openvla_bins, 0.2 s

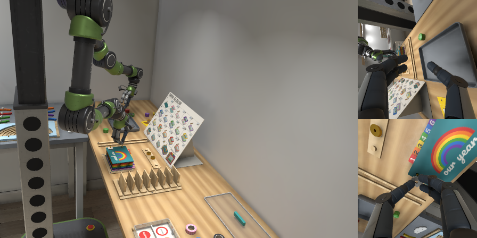R -297 110 1549, -10 86 49, -52 38 -76, 8, tips 0 -14 145, 12 10 146, -12 11 146. L -346 -92 1904, -26 77 -59, -7 59 80, 40, tips 0 29 146, 12 -28 147, -12 -28 147. Base. Camera 1629, 12 -91 -39

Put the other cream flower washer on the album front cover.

130 133 128 127 128 128 0 128 128 128 128 128 128 128 128 128 128 128 128 128 128 128 82 128 128 128 128 128 128 128 128 128 128 128 128
